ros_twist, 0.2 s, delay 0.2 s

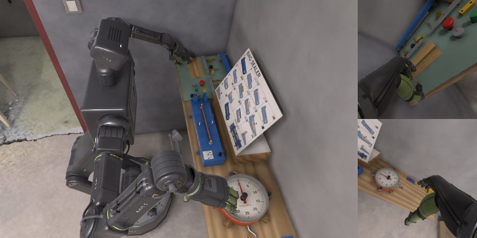R 341 -477 429, 0 0 -100, 100 0 0, 96, tips 15 -12 123, 21 106 124, 4 106 125, -13 107 122, -28 104 102. L 349 539 36, -2 20 -98, -100 -9 0, 25, tips 17 -22 107, 15 -80 113, 5 -43 74, -10 -40 66, -22 -39 60. Base. Camera 233 -730 1095, 5 62 -79, 100 -5 3

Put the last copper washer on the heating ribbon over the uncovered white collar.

right_twist: {linear: {x: 0.000, y: 0.000, z: 0.000}, angular: {x: 0.00, y: 0.00, z: 0.00}}
right_gripper: {position: 0.096}
right_thumb: {thumb_x: 0.000, thumb_y: 0.000, thumb_z: 0.000}
right_index: {index_x: 0.000, index_y: 0.000, index_z: 0.000}
right_middle: {middle_x: 0.000, middle_y: 0.000, middle_z: 0.000}
right_ring: {ring_x: 0.000, ring_y: 0.000, ring_z: 0.000}
right_little: {little_x: 0.000, little_y: 0.000, little_z: 0.000}
left_twist: {linear: {x: -0.008, y: 0.050, z: -0.060}, angular: {x: -0.05, y: 0.00, z: 0.01}}
left_gripper: {position: 0.021}
left_thumb: {thumb_x: -0.002, thumb_y: -0.007, thumb_z: -0.005}
left_index: {index_x: -0.004, index_y: -0.019, index_z: -0.004}
left_middle: {middle_x: 0.000, middle_y: 0.000, middle_z: 0.000}
left_ring: {ring_x: 0.000, ring_y: 0.000, ring_z: -0.006}
left_little: {little_x: 0.000, little_y: 0.000, little_z: 0.000}
cmd_vel: {linear: {x: 0.000, y: 0.000}, angular: {z: 0.00}}
